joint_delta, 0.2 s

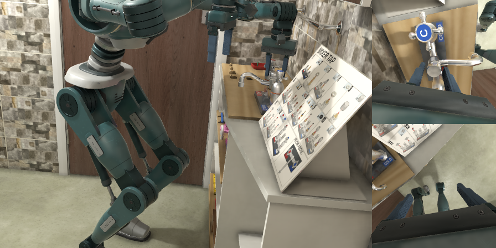R joints 91 37 -72 112 -83 107 -104, 397 -126 969, 0 0 -100, 0 -100 0, 110. L joints 82 34 -79 89 83 -96 -38, 511 161 868, 1 0 -100, -100 2 -1, 44. Torso joints 305. Base. Camera 751 -1168 1204, -36 85 -38, 91 41 7

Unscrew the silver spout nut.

R499500500500499499500500 L505501491500505506216500 B500500500
